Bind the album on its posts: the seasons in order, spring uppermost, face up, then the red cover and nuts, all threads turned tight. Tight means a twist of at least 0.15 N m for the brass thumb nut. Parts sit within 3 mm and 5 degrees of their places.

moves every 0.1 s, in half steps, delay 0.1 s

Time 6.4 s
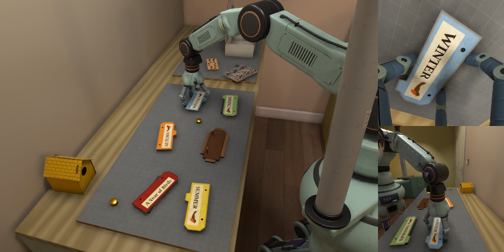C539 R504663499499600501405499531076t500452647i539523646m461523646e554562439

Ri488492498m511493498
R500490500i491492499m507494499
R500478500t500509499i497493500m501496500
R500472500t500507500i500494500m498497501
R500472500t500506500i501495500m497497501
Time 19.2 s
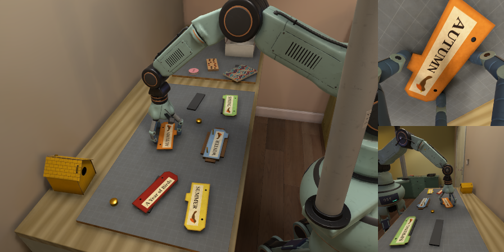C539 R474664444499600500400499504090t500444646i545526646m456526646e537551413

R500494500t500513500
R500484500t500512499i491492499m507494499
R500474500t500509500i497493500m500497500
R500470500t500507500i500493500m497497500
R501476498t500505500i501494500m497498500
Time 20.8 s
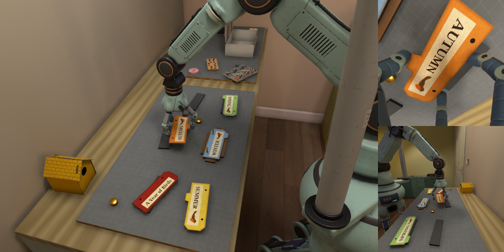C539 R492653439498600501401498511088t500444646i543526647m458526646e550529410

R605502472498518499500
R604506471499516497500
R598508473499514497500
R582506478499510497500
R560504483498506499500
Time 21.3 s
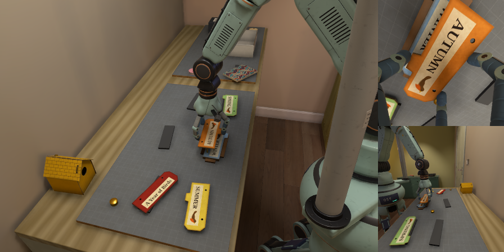C539 R520654431499600500403499525088t500444646i543526647m458526646e562518408

R537502489
R515502496
R503502499501500498500
hold
hold
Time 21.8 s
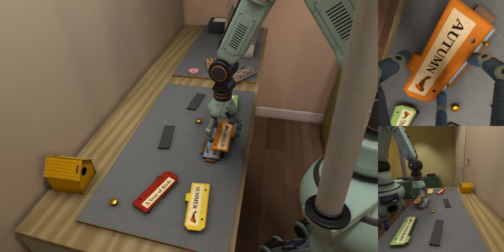C539 R527655429499600500404499527088t500444646i543526647m458526646e564517408

hold
R487498500
R472498502
R468498502
R472498502499500502500
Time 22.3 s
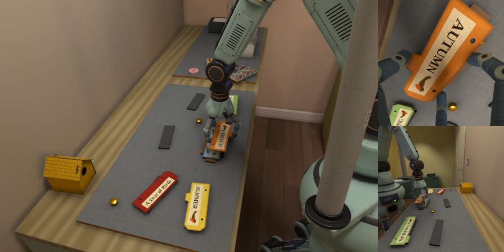C539 R523654430499600500404499527088t500444646i543526647m458526646e562518407

R484502501
R496506500
R497508501
R500510500
hold
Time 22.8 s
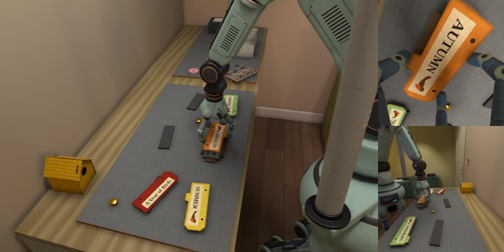C539 R520656430499600500404499527088t500444646i543526647m458526646e560520408

hold
hold
R499500502
R497502501
R497506501
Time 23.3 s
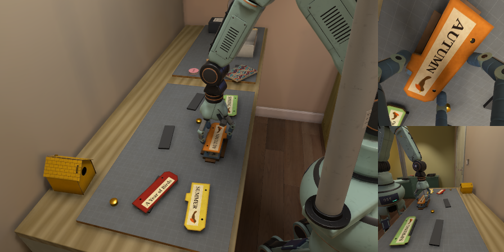C539 R520656430499600500404499527088t500444646i543526647m458526646e560520408

R500510500
R502512501
R500514500
R500516500
R500516500
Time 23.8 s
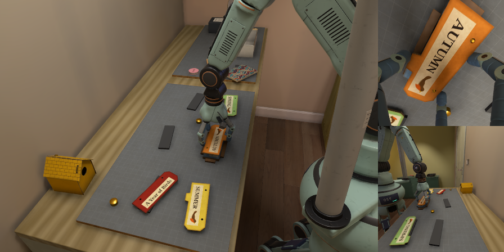C539 R520660430499600500404499527088t500444646i543526647m458526646e558522409

R500514500
R500514500
hold
R500502500
hold
hold
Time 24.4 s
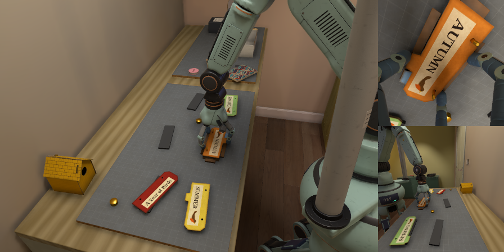C539 R520662430499600500404499527089t500443646i543526647m458526646e557524410

Rt500502500i500499500m499500500
Rt500499500i500499500m501500500
Rt500498500i502501500m498501500
Rt500496500i504502500m496502500
Rt500494500i509505500m490505500
Rt500496500i508504500m488506500
Rt500501500i506502500m489505500
Rm492503500
Rm500499500
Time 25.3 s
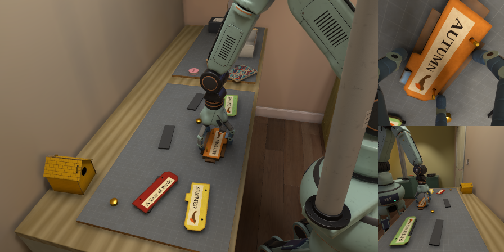C539 R520662430499600500404499527106t500438647i551530647m447531646e556524410

Rm503498500
hold
hold
R499484497t500495500i504502499m497502500
R499464493
R495450473500502500500i503502500
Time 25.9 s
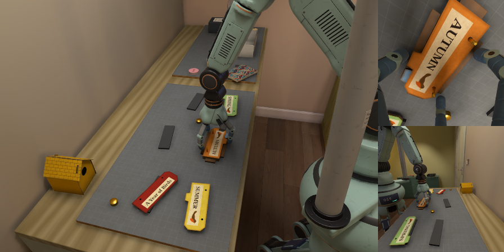C539 R520659429499600500404499527110t500437647i554531646m445531646e558521409

R490446453500508500500m499501500
R483460427500524500500
R481482408500540500500
R478494400498546499500
R477500402498550499500
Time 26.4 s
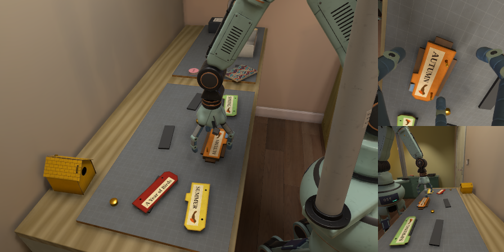C539 R515650409498600500414498551113t500435647i556532647m444532646e560514396

R480502401498552499500
R480502401498550499500
R477502397498552499500
R477504402497550501500
R480502405499546502500
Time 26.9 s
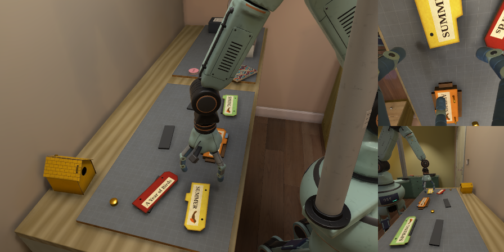C539 R509651381499600500447499585113t500435647i556532647m444532646e554515383

R483502413500540500500
R486502433498524499500
R491502455497510501500
R495500478
hold
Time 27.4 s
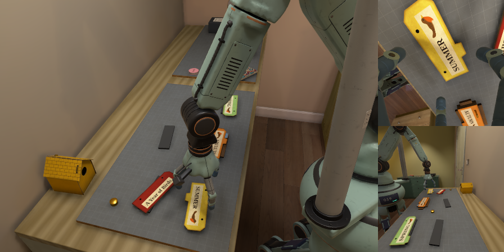C539 R506651366499600500465499594113t500435647i556532647m444532646e552516375

hold
hold
R497520501
R497538501498500499500
R498548499
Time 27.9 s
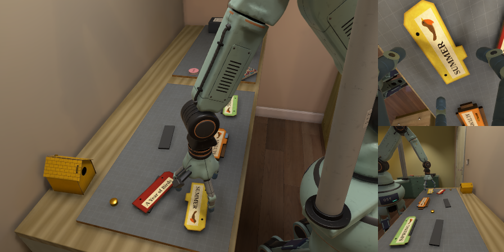C539 R505655366499600500465500594113t500435647i556532647m444532646e549518375

R498548499
R500538500
R500528500
R500514500
hold
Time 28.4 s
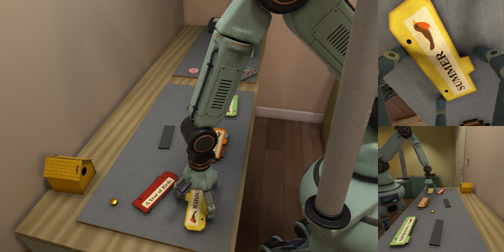C539 R505664365499600499465500594113t500435647i556532647m444532646e542524375

hold
Rt500506500i496497500m506497500
Ri490494500m510494500
Rt500510500
Rt500507500i496498500m505497500
Rt500497500
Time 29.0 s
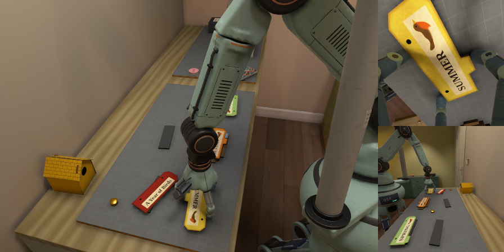C539 R505664365499600499465500594095t500444647i548528647m452528646e543524375

Rt500499500i494496500m507496500
Rt500504500i488493499m513493499
Rt500509500i485491499m516491499
R500500500
R500490500t500511499i482491498m516492498
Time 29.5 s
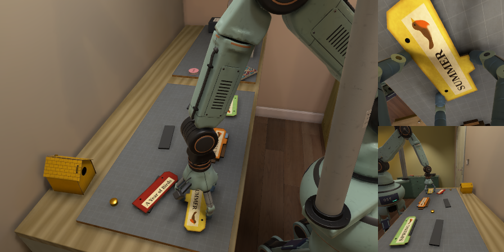C539 R505664365499600499465500594089t500446647i547526647m456523646e543524375

R500480500t500509499i483492498m515494498
R500472500t500505500i486494499m511498499
R500470500t500501500i489495499m508502500
R500482500t500499500i491496499m505503500
R500494500t500499500i493497500m504504500
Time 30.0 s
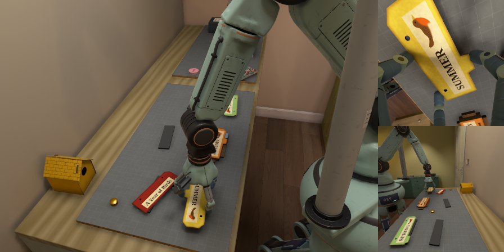C539 R505658365499600499465500594087t500447646i548526646m457521646e547520375

Rt500498500i494498500m503504500
Rt500498500m503504500
R501498503t500497500i495499500m502503500
R506492519500496500500m501502500
R512486535500488500500
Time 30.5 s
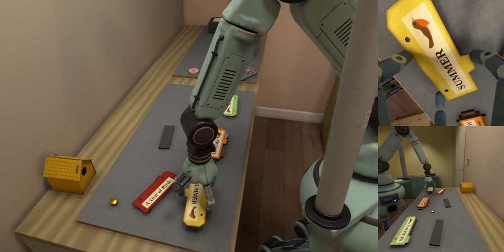C539 R506657367499600499464500593091t500444646i548526646m456524646e547519376

R516484544500464500500t500501500i494498500m503500500
R516484548500440500500t500504500i490495500m507498500
R516488544500428500500t500506500i488494499m509497499
R514490540502424501500t500505500
R513494538502424501500t500502501i491496500m506499500
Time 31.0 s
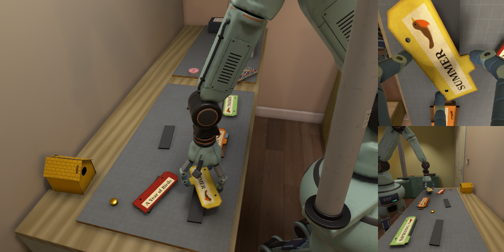C539 R510654379499600499422500562089t500446647i547526646m457522646e553516382

R513494538500422500500t500501500i493497500m504500500
R513496538500422500500t500499500i494497500m503501500
R512498539502422501500i495498500m502501500
R512500539502422501500m502502500
R513500538502424501500m502502500
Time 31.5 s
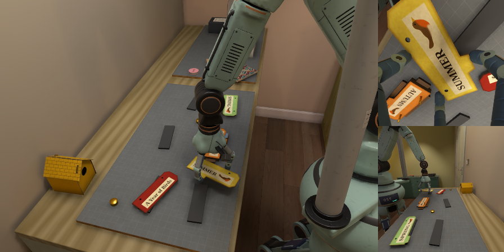C539 R513653389499600499400499494091t500444647i547526647m456523647e556515388

R514500538500422500500t500501500i494497500m504501500
R514502538500422500500t500502500i492497500m505500500
R513502538502424501500t500503500i492496500m506499500
R513502538502424501500
R512502539502422501500t500502500
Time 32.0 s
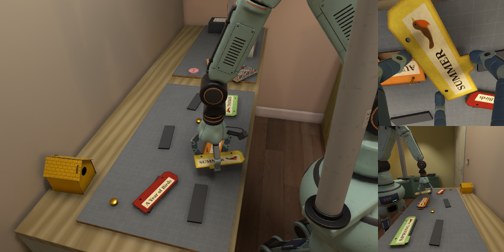C539 R517653400499600499429499429090t500445647i547527647m456523647e558515393

R514504540503420499500t500501500i493497500m504501500
R514504538503422499500t500499500i494498500m503501500
R513502538500424500500i495498500m502501500
R514502540500424500500m502502500
R514504543502426501500t500501500i493497500m504500500
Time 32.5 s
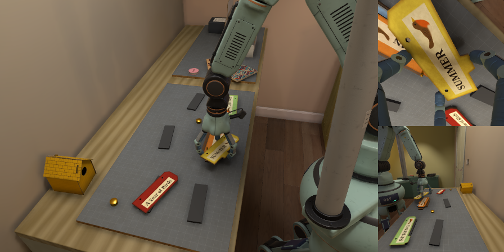C539 R521654411499600499495499400091t500444647i548527647m456523647e560515399

R514504543502446501500t500504500i491495500m507499500
R514502540500466500500t500505500i489494499m508498499
R508500524500484500500i490495499
R503500508t500502500i492496500m505500500
Rt500501500i493497500m503501500
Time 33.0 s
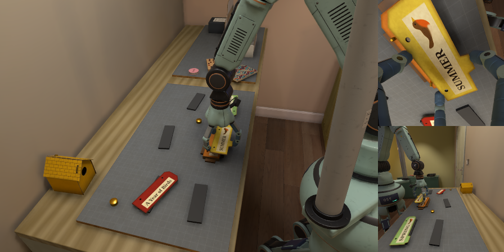C539 R524655419499600499524500403089t500446647i547526647m457522646e562516403

Rt500499500i494498500
R497500501i495498500m502502500
R489500508502500501500t500499500m502502500
R479498514
R475498519503502499500t500502500i493497500m504500500
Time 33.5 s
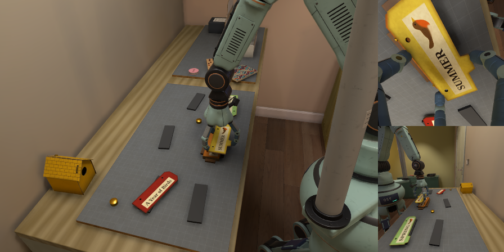C539 R522655420499600500524501403091t500444647i547527647m456523647e561517403

R475500519t500504500i491496500m507499500
R486502511i490495499m507498499
R496506503502500501500i491495500
R500508500t500501500i493496500m504500500
R500510500t500500499i494497500m503502500
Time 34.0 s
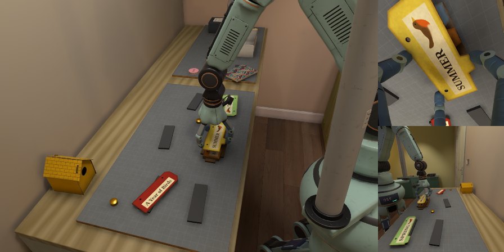C539 R518656423499600502523502403089t500445647i547526647m457522646e559518404

Rt500499500i495498500m502502500
R500502500m502502500
Ri496498500m502502500
Ri495498500
Rt500503500i492496500m506500500
Rt500504500i490495500m507499500
R500502500t500504500m507498499
R500506500t500502500i491496500m505500500
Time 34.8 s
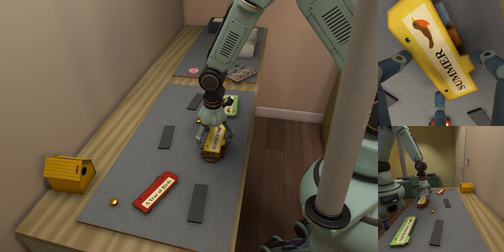C539 R518656423499600502523502403089t500445647i547526647m457522647e558519404

R500510500t500501500i493497500m504501500
R500514500t500499500i494497500m502502500
R500516500i495498500
R500516500m502502500
R500516500m503501500
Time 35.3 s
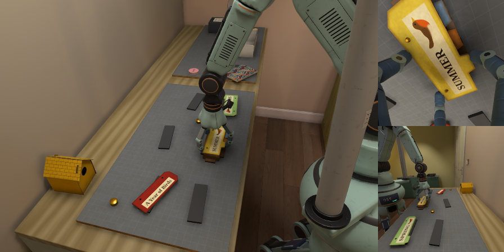C539 R518660423499600502523502403091t500444647i547527647m456523647e556521406

R500510500t500502500i492496500m505500500
Rt500503500i491496499m506499499
hold
Ri492496500
Rt500501500i493497500m504501500
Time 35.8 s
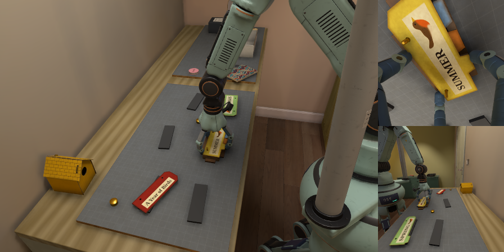C539 R518662423499600502523502403089t500445647i547527646m457522646e555522406

Rt500499500i496498500m501503500
Rt500497500i501501500m495506501
Rt500495500i504503500m492508500
Rt500495500i505504500m492507500
Rm494505500
Rt500499500i502501500m497502500
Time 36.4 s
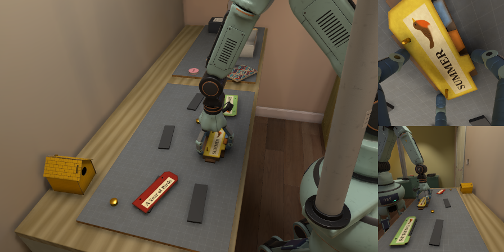C539 R518662423499600502523502403103t500440647i551530647m449529647e555522406

Rm499500500
hold
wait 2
R501482503t500489500i509505500m491506500
R502462510500502500500
R508452529499512502500
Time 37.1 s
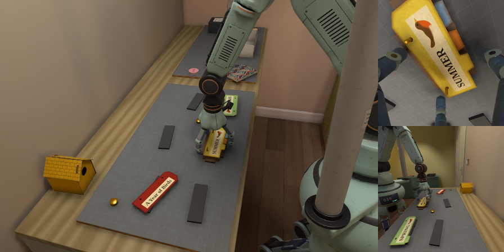C539 R518658424499600502523502403120t500432647i559534647m441534647e558520405

R514454545497526501500
R515470550498548499500i501501500
R513484546500568500500
R511496537500576500500
R510498534500578500500
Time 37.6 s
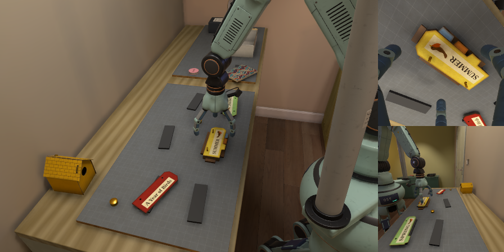C539 R522650435498600501474501403126t500429647i561536647m439536647e564517408

R510500534500580500500
R510500534499580502500
R510502534499578502500
R510502534500578500500
R510500534498580499500
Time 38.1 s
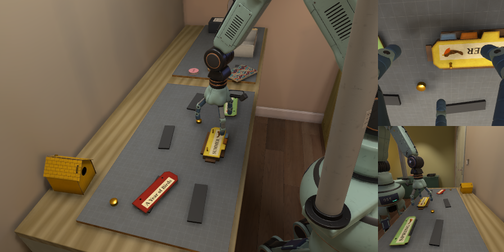C539 R525651445499600501415500447126t500429647i561536647m439536647e566518412

R510500534499580502500
R510502534499578502500
R510500534500578500500
R510500534500580500500
R511502532500578500500
